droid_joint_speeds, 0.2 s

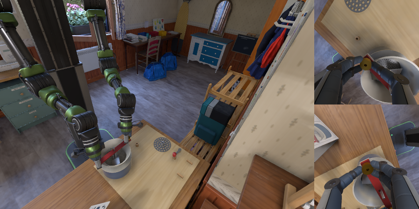R joints -9 22 70 -15 -60 -152, 638 -151 977, -10 3 -99, -96 25 11, 16, tips 0 -17 144, 12 17 146, -12 16 146. L joints -17 23 67 16 -61 151, 617 40 977, -10 8 -99, 74 -67 -12, 17, tips 0 17 144, 12 -17 146, -12 -16 146. Torso joints 831. Base. Camera 1083 -253 1654, -53 58 -62, 70 71 7

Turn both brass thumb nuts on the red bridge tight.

[-0.10, 0.11, -0.16, -0.70, -0.52, 1.57, 0.99, 0.000, 0.000, 0.000, 0.000, 0.000, 0.000, 0.000, 0.000, 0.000, 0.09, 0.15, -0.23, 0.77, -0.69, -1.96, 0.99, 0.000, 0.005, 0.004, 0.000, 0.005, -0.001, 0.000, 0.000, 0.000, 0.000, 0.000, 0.000, 0.00]
